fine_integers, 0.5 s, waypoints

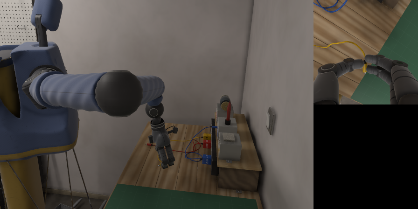R 556 -357 98, 19 -4 -98, 9 -99 6, 3, tips 0 -16 159, 15 6 161, -15 12 161. Base. Camera 276 -1397 764, 21 92 -34, 98 -22 1
55581,-35742,9798,30770,1506,2885,267,0,-1598,15924,1517,615,16088,-1517,1224,16118,0,0,0

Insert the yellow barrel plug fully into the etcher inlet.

59248,-33939,11148,29058,-12205,4228,0,0,-1159,15736,1517,201,15853,-1517,747,15880,3,7,4
